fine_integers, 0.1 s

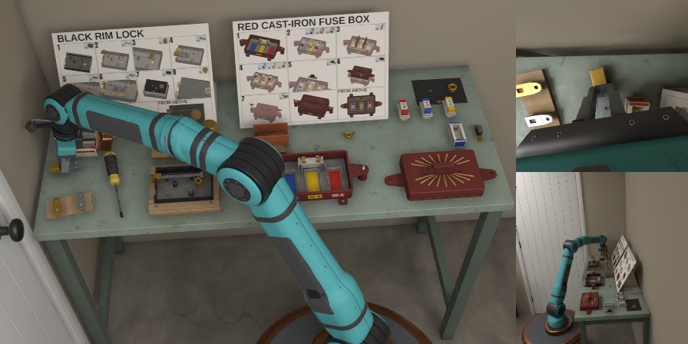R 216 867 24, -14 21 -97, 84 54 0, 21. Camera -770 -70 1521, 58 22 -78, 31 -95 -4
21619,86742,2363,-13897,-25539,-1762,2144

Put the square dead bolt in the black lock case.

21639,86623,4544,-13890,-25534,-1785,10
